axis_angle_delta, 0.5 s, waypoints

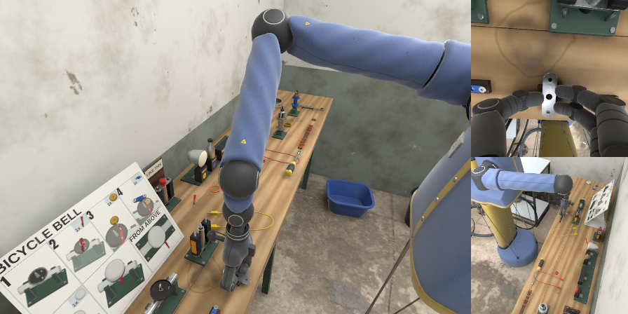R 551 168 10, 0 -1 -100, 7 -100 1, 16, tips 0 -21 158, 15 18 159, -15 18 159. Base. Camera 333 610 736, 39 -75 -54, -88 -47 2

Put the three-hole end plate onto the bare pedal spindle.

position: 0.1 0.0 4.5; gripper: 0.1; thumb: 0.0 0.4 -0.2; index: 0.0 -0.3 -0.1; middle: 0.0 -0.3 -0.1
base: 0.0 0.0 0.0
